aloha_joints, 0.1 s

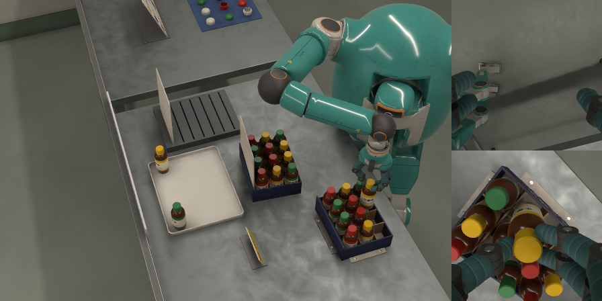R joints 102 48 -83 110 100 -81 9, 389 -60 165, -1 0 -100, 29 96 0, 15, tips 0 -18 145, 12 15 146, -12 14 146. L joints 83 119 -65 112 -67 94 21, 296 483 287, 0 0 -100, 100 9 0, 90, tips 0 54 146, 12 -53 147, -12 -53 147. Torso joints 485. Base. Camera 1572 -209 1619, -64 -15 -75, -18 98 -4
[1.441, 2.072, -1.138, 1.963, -1.162, 1.645, 0.373, 0.71, 0.000, 0.054, 0.146, 0.012, -0.053, 0.147, -0.012, -0.053, 0.147, 1.777, 0.829, -1.446, 1.916, 1.742, -1.408, 0.158, 0.12, 0.000, -0.018, 0.145, 0.012, 0.015, 0.146, -0.012, 0.014, 0.146, 0.485, 0.000, 0.000, 0.000]

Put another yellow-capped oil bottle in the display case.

[1.441, 2.073, -1.138, 1.964, -1.162, 1.645, 0.372, 0.71, 0.000, 0.054, 0.146, 0.012, -0.053, 0.147, -0.012, -0.053, 0.147, 1.752, 0.821, -1.455, 1.904, 1.731, -1.396, 0.146, 0.00, 0.000, -0.001, 0.138, 0.012, 0.000, 0.140, -0.012, 0.003, 0.142, 0.485, 0.000, 0.000, 0.000]
